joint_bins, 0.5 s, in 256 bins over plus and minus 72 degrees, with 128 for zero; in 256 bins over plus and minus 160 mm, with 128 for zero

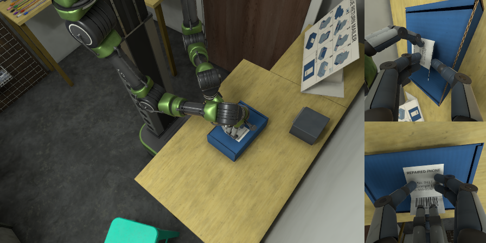R joints -14 14 95 38 -93 115, 537 -39 909, 1 0 -100, -6 -100 0, 34, tips 0 -26 145, 12 25 146, -12 25 146. L joints -40 4 109 -2 -111 35, 484 -35 928, 68 -4 -73, -73 5 -69, 18, tips 0 20 146, 12 -16 146, -12 -16 147. Torso joints 668. Base. Camera 798 -505 1913, -42 30 -86, 75 64 -14

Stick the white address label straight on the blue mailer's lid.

128 128 128 128 128 128 70 128 128 128 128 128 129 128 128 128 126 127 133 125 127 128 18 128 126 127 128 128 128 128 128 128 128 128 128 128
